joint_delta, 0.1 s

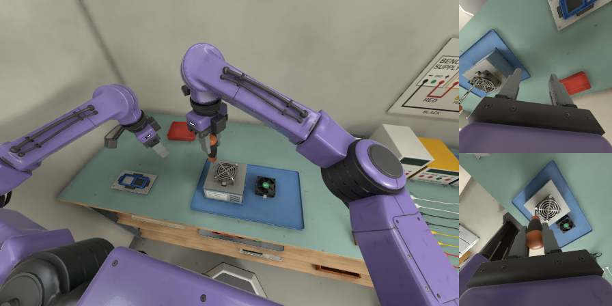R joints 100 -14 106 64 -36 -135 -115, 422 163 299, 0 1 -100, 91 -41 -1, 29. L joints 116 90 76 121 -50 -106 30, 431 366 212, 17 -12 -98, 57 82 0, 56. Torso joints 736. Base. Head 16 50. Camera 125 22 648, 62 18 -77, 28 -96 0

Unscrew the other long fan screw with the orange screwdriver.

R572511418494538597765490 L500499500500501499500500 B500500500
